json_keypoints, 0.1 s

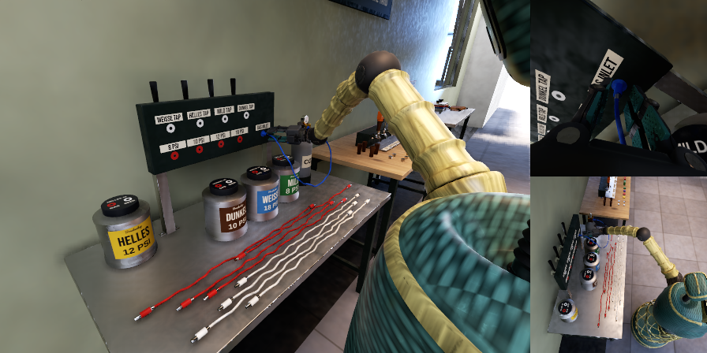R 1002 -539 328, 91 40 -8, 3 -25 -97, 32. Base. Camera 81 315 638, 69 -61 -39, -66 -75 0
{"arm": {"points": [891.9, -586.9, 337.4, 1000.9, -532.6, 353.2, 1002.3, -545.8, 302.9]}, "base": [0.0, 0.0, 0.000]}

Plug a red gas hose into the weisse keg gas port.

{"arm": {"points": [873.5, -597.6, 341.6, 982.5, -543.2, 357.4, 983.9, -556.4, 307.1]}}
